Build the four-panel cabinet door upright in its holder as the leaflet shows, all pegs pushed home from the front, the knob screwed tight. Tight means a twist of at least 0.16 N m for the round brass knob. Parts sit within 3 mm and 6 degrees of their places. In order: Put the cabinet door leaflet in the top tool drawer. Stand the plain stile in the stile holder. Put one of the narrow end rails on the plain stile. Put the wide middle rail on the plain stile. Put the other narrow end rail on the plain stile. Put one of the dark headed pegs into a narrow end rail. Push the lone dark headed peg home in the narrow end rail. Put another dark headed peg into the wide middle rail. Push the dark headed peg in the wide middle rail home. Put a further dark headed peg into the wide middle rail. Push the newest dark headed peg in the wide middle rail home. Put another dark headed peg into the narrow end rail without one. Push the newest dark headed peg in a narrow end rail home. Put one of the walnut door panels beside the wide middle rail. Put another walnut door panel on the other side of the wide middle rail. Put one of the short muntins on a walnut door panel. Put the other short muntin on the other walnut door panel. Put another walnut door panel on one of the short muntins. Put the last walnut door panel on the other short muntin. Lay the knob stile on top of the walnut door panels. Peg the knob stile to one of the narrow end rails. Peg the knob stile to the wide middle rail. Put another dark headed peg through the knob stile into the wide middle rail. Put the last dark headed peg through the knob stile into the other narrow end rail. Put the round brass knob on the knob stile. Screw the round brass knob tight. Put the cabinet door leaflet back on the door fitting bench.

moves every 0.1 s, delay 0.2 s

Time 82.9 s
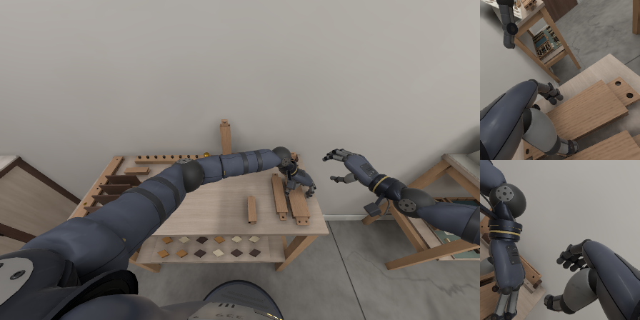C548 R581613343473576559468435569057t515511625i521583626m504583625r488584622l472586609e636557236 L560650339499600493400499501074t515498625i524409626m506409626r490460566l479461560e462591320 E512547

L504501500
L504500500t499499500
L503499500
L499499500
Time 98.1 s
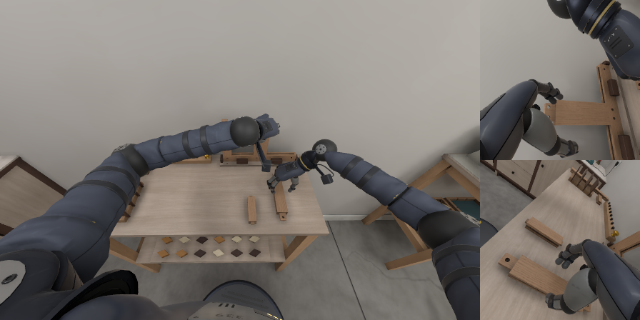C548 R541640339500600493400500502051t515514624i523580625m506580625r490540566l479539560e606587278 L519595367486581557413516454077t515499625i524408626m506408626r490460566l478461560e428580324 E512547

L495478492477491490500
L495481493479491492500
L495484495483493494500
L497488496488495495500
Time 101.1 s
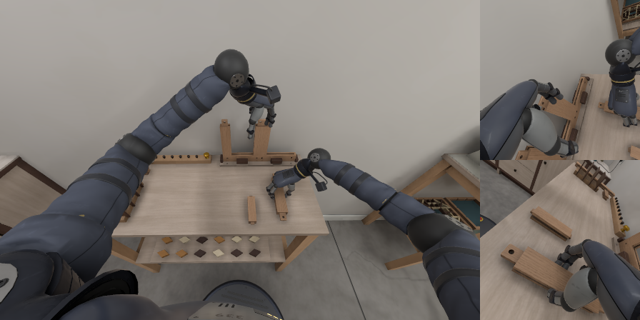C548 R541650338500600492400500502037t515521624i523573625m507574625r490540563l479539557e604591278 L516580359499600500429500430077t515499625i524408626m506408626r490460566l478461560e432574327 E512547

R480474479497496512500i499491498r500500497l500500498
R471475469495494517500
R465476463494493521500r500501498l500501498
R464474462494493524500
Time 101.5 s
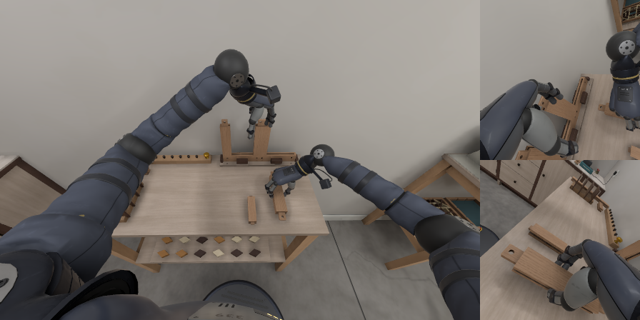C548 R536641334491599490400491499037t515521624i523573626m506573625r490540559l479540554e607590276 L516580359499600500429500430077t515499625i524408626m506408626r490460566l478461560e432574327 E512547

R466471463495494525500
R468467465495495526500r499501499l500501498
R470464468495495528500
R473461471495496529500
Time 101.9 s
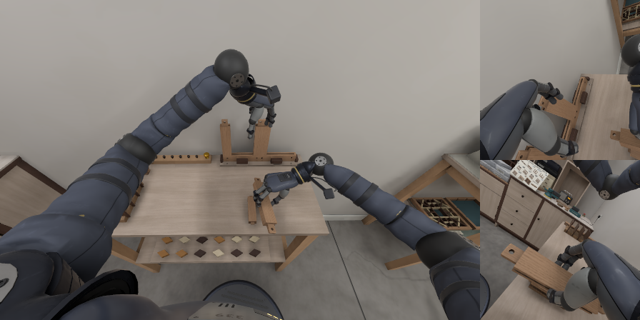C548 R520629317460589481410457491037t515521625i523573625m506573625r490541557l478541552e607597269 L516580359500600500429500430077t515499625i524408626m506408626r490460566l478461560e432574327 E512547

R477458475495498530500r500502499
R482456480496500530500
R487456484496501530500
R492457489496503530500
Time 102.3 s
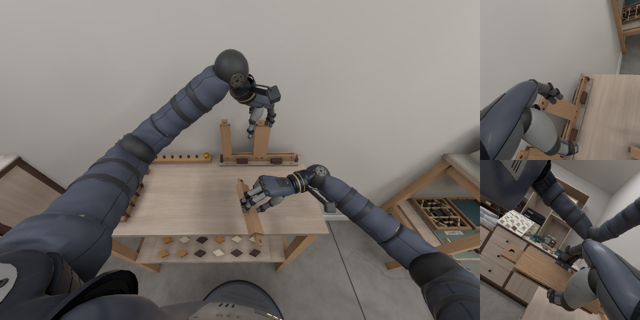C548 R505608303424559473441420491037t515521625i523573625m506573625r490542556l478542551e603610260 L516580359499600500429500430077t515499625i524408626m506408626r490460566l478461560e432574327 E512547

R496458494495504529500
R501459499494506529500
R506461503494507529500e470526479
R511464508494509528500e466524479
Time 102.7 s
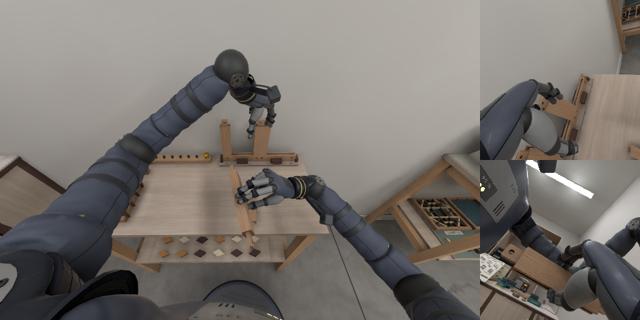C548 R502590300406524474476403497037t515521625i523573625m506573625r490543556l478542551e597618254 L516580359499600500429500430077t515499625i524408626m506408626r490460566l478461560e432574327 E512547

R514467513493510527500e465521481
R518471517491511527500e464519483 L500500500
R522475521490512526500
R526480525489513525500e471511489
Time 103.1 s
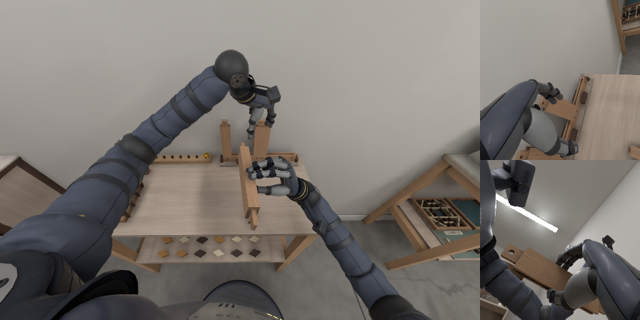C548 R506572304403481487518402506037t515521625i523573625m506573625r490543556l478542551e583628246 L516580359499600500429500430077t515499625i524408626m506408626r490460566l478461560e432574327 E512547

R528484528488513524500e480506494
R530490531487513523500e484504497
R531496534486514522500e483503499
R532502538484515521500e485502501
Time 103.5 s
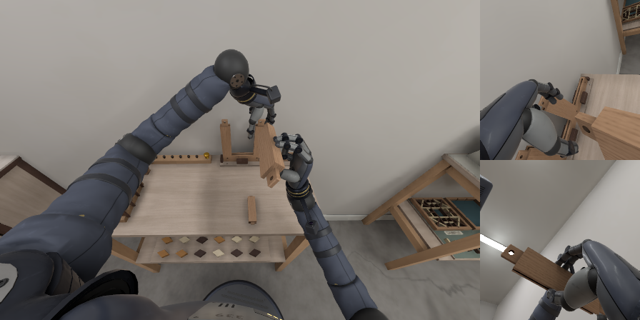C548 R520561317420442514559421514037t515521625i523573625m506573625r490543556l478542551e569633241 L516580359499600500429500430077t515499625i524408626m506408626r490460566l478461560e432574327 E512547

R532508540482514520500e483502502
R532513541481513519500e482501504
R531519542480513518500e484500507 L499500500
R529523542480512516500e488499510
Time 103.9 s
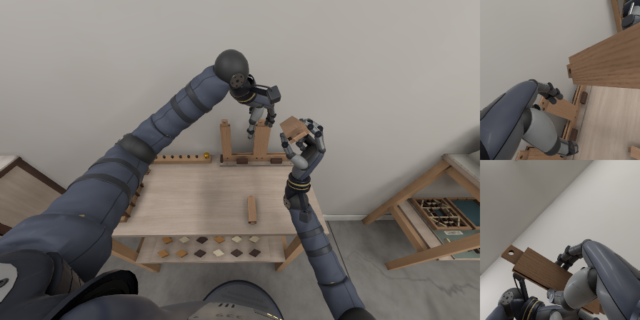C548 R536562334447428545584447515037t515521625i523573625m506573625r490543556l478542551e563634241 L516580359499600500429500430077t515499625i524408626m506408626r490460566l478461560e432574327 E512547

R528527542479511515500e491498512
R526530541478510514500e495496514 L501500500
R523533541478509513500e499494518
R520535540478508512500e502493521
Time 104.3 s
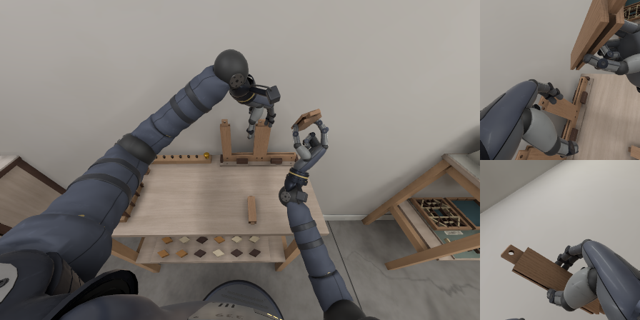C548 R549572351471434569595471512037t515521625i523573625m506573625r490543556l478542551e559634245 L516580359499600500429500430077t515499625i524408626m506408626r490460566l478461560e432574327 E512547

R518536540477507512500e507491524
R516537541477505512500e512488528
R514538540477504511500e515484531
R513533537478503509500e509484529
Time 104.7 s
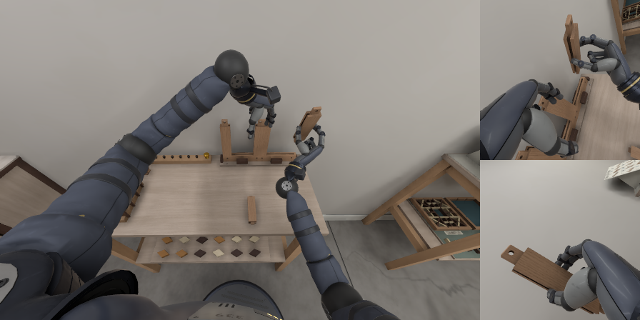C548 R561591372494460592600496505037t515521625i523573625m506573625r490543556l478542551e563629257 L516580359499600500429500430077t515499625i524408626m506408626r490460566l478461560e432574327 E512547

R511527531481502508500e498487523
R507521521487501506500
R503516512492500503500 L499499499
R501509505
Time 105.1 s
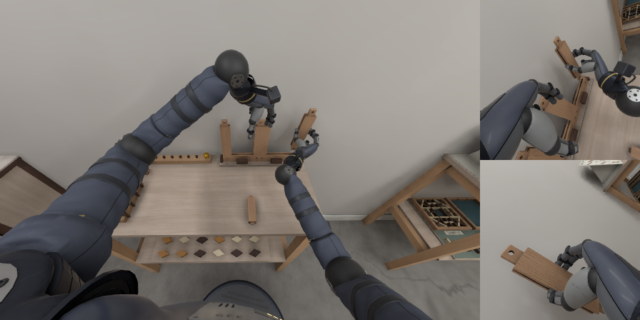C548 R566605386501486599600509501037t515521625i523573625m506573625r490543556l478542551e564624265 L516580359499600500429500430077t515499625i524408626m506408626r490460566l478461560e432574327 E512547

hold
hold
hold
hold
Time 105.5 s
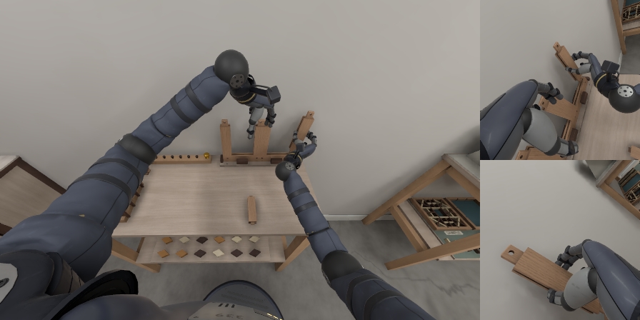C548 R567610389501493600599512500037t514521625i523573625m506573625r490543556l478542551e563623267 L516580359499600500429500430077t515499625i524408626m506408626r490460566l478461560e432574327 E512547

hold
R501501500500500501500
R501503500
R500504499
R500503499
R500502500
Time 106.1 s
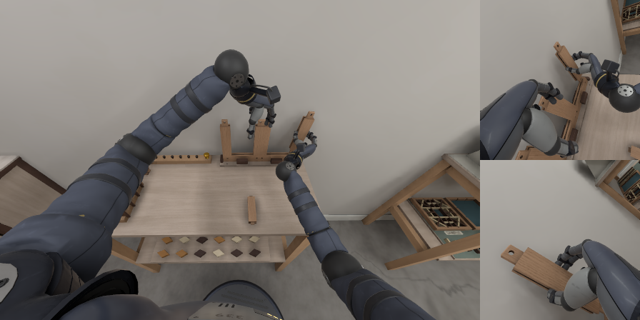C548 R568611389501493600599513500037t514521625i523573625m506573625r490543556l478542551e563623267 L516580359499600500429500430077t515499625i524408626m506408626r490460566l478461560e432574327 E512547

R501502500
R502501500
hold
R502500499
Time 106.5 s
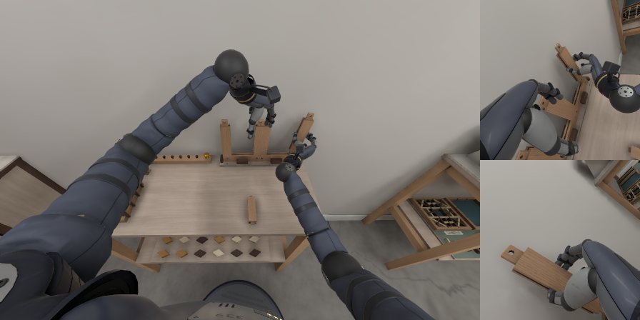C548 R568612389501493600599513500037t514521625i523573625m506573625r490543556l478542551e563624267 L516580359499600500429500430077t515499625i524408626m506408626r490460566l478461560e432574327 E512547

R502500499
R499501500500500498500
R496501500500500496500
R494502500500500495500
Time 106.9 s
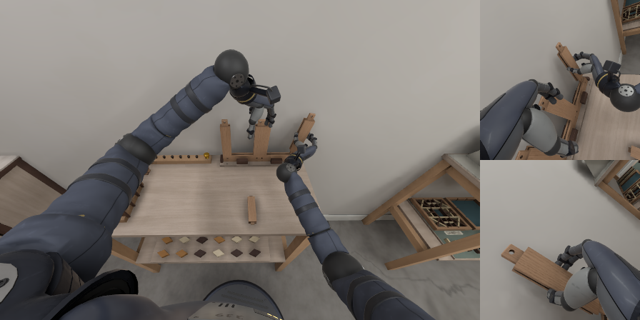C548 R569612389501493600599513500037t515521625i523573625m506573625r490543556l478542551e563624267 L516580359499600500429500430077t515499625i524408626m506408626r490460566l478461560e432574327 E512547

R492503500500500494500
R492503499500500494500
R494503499501499495500
R497502500
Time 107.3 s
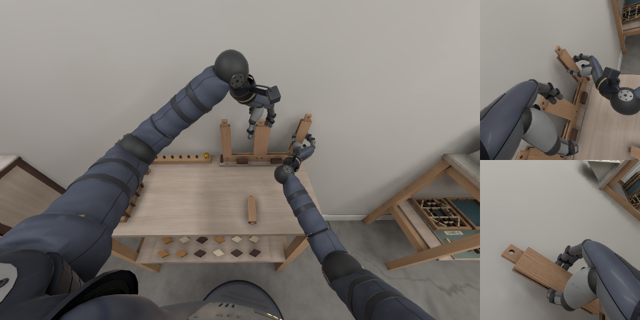C548 R566613389501493600600506500037t515521625i523573625m506573625r490543556l478542551e563623267 L516580359499600500429500430077t515499625i524408626m506408626r490460566l478461560e432574327 E512547

R499501500500500499500
hold
hold
R499503499
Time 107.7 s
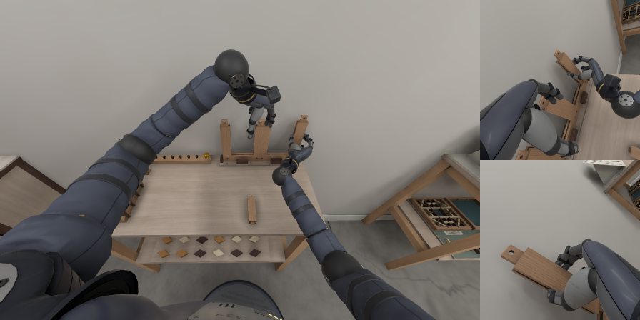C548 R564614389500493600600501500037t515521625i523573625m506573625r490543556l478542551e563623267 L516580359499600500429500430077t515499625i524408626m506408626r490460566l478461560e432574327 E512547

R499508499
R499511500500499500500
R500510500
R500506499
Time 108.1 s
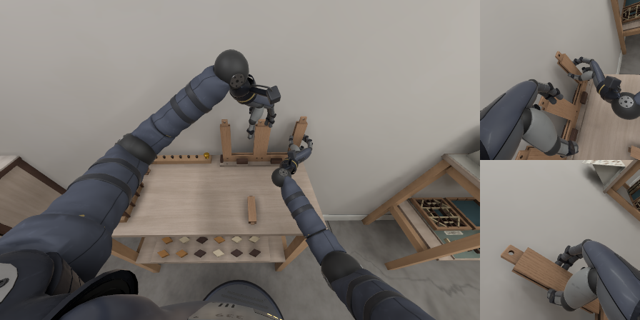C548 R564616389500493600600501500037t514521625i523573625m506573625r490543556l478542551e563624267 L516580359499600500429500430077t515499625i524408626m506408626r490460566l478461560e432574327 E512547

hold
hold
hold
hold
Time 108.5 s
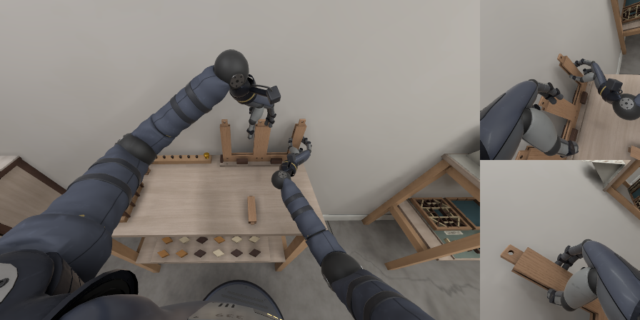C548 R564618389499492600600501501037t515521625i523573625m506573625r490543556l478542551e563624267 L516580359499600500429500430077t515499625i524408626m506408626r490460566l478461560e432574327 E512547

Lt500501500i499498500m500505499
Lt500505500i496493500m499523491
Lt500510499i494489499m499544470
Lt500511499i493490498m500540455
hold
Lt500504499
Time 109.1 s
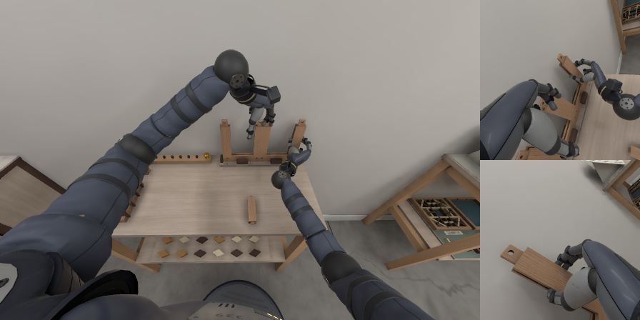C548 R564618389499492600600501501037t515521625i523573625m506573625r490543556l478542551e563624267 L516580359499600500429500430072t515504624i520400626m505434614r490460566l478461560e432574327 E512547

Lm501502493
Lm501500495
hold
hold
